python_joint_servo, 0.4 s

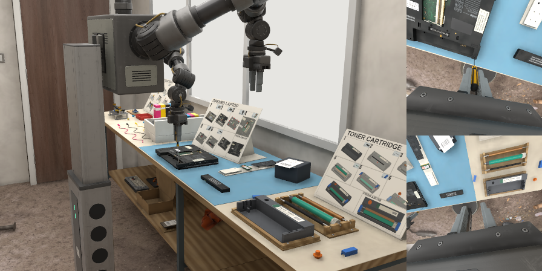R joints 128 40 -124 123 -69 20 -12, 449 -290 1241, 0 0 -100, 0 -100 0, 30. L joints 79 23 -119 123 -66 -26 9, 348 176 957, 0 0 -100, 4 -100 0, 14. Torso joints 931. Base. Camera -498 -1609 1457, 47 85 -24, 88 -48 0
right.servo_j([2.236, 0.700, -2.157, 2.144, -1.198, 0.346, -0.204])
right.gripper.move(0.030)
left.servo_j([1.382, 0.398, -2.084, 2.138, -1.147, -0.455, 0.152])
left.gripper.move(0.014)
torso.move(0.931)
base.move(0.000, 0.000, 0.000)

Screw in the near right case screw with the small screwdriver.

right.servo_j([2.239, 0.700, -2.156, 2.144, -1.199, 0.349, -0.205])
left.servo_j([1.358, 0.403, -2.039, 2.131, -1.189, -0.456, 1.106])
left.gripper.move(0.000)
torso.move(0.930)
